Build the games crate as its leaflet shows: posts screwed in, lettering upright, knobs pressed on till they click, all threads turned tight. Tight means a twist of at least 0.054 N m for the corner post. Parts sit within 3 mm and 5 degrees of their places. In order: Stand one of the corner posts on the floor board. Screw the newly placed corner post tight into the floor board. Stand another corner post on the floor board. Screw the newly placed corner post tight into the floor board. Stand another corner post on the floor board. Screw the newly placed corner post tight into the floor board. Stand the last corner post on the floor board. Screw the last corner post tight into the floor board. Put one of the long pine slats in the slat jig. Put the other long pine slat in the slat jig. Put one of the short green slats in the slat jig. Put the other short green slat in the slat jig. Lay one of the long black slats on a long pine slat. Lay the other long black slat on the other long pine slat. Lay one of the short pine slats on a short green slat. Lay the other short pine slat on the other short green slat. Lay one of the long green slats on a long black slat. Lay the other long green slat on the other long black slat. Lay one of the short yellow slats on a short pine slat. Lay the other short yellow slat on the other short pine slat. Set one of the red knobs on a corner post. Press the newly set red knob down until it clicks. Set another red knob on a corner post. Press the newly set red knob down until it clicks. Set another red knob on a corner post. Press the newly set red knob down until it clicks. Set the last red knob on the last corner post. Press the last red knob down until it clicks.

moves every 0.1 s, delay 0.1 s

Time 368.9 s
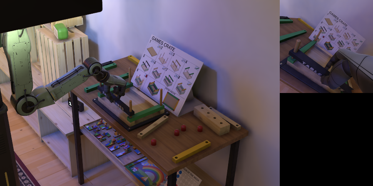C531 R468799723501600502582498557009t520536648i521575650m508554576r487551567e374764657

R500507500
R499506500
R500506500
R500507500
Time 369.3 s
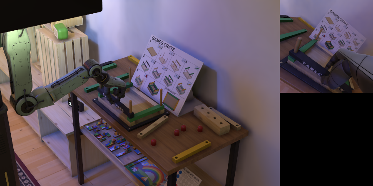C531 R468801723501600502582498557009t520536648i521575650m508554576r487551567e373763657

R500506500
R500504500
Rt504522494
hold
